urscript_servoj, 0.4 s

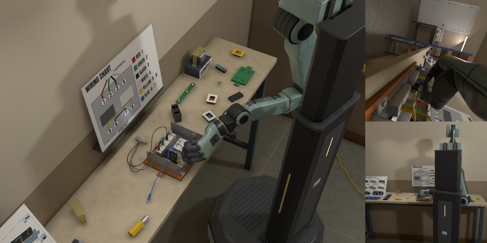R joints -77 -27 128 8 -29 -79, 191 418 69, 67 61 -42, -64 76 8, 0, tips 22 43 129, 25 64 131, 8 54 77, -14 52 68. Torso joints 660. Base. Camera -658 1197 1472, 50 -47 -73, -68 -74 0
servoj([-1.3453, -0.4634, 2.2348, 0.1402, -0.4998, -1.3794])
rq_move(255)
set_thumb([0.022, 0.043, 0.129])
set_index([0.025, 0.064, 0.131])
set_middle([0.008, 0.054, 0.077])
set_ring([-0.014, 0.052, 0.068])
set_torso([0.660])
set_base([0.000, 0.000, 0.0000])

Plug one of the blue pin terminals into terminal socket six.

servoj([-1.3456, -0.4638, 2.2230, 0.1424, -0.4876, -1.3823])
set_thumb([0.024, 0.054, 0.124])
set_index([0.027, 0.054, 0.125])
set_middle([0.008, 0.054, 0.076])
set_base([0.000, 0.000, -0.0005])
